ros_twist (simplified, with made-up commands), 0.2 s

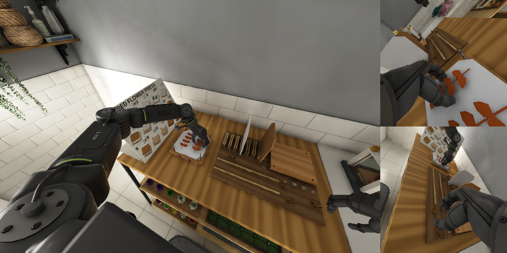R 382 -300 986, 0 0 -100, 54 84 0, 30, tips 13 18 105, 19 61 105, 5 60 106, -9 34 55, -18 33 50. L 545 184 865, 0 0 -100, 0 100 0, 46, tips 13 -9 105, 20 -68 106, 5 -68 106, -8 -34 54, -18 -33 49. Base. Head 26 43. Camera 128 35 1401, 66 32 -68, 44 -90 0

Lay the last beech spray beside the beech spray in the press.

right_twist: {linear: {x: 0.000, y: 0.000, z: 0.000}, angular: {x: 0.00, y: 0.00, z: 0.00}}
right_gripper: {position: 0.030}
right_thumb: {thumb_x: 0.000, thumb_y: 0.000, thumb_z: 0.000}
right_index: {index_x: 0.000, index_y: 0.000, index_z: 0.000}
right_middle: {middle_x: 0.000, middle_y: 0.000, middle_z: 0.000}
right_ring: {ring_x: 0.000, ring_y: 0.000, ring_z: 0.000}
right_little: {little_x: 0.000, little_y: 0.000, little_z: 0.000}
left_twist: {linear: {x: -0.001, y: 0.000, z: 0.017}, angular: {x: 0.00, y: 0.00, z: 0.00}}
left_gripper: {position: 0.044}
left_thumb: {thumb_x: 0.000, thumb_y: 0.000, thumb_z: 0.000}
left_index: {index_x: 0.000, index_y: 0.000, index_z: 0.000}
left_middle: {middle_x: 0.000, middle_y: 0.000, middle_z: 0.000}
left_ring: {ring_x: 0.000, ring_y: 0.000, ring_z: 0.000}
left_little: {little_x: 0.000, little_y: 0.000, little_z: 0.000}
cmd_vel: {linear: {x: 0.000, y: 0.000}, angular: {z: 0.00}}
head: {pan: 0.00, tilt: 0.00}
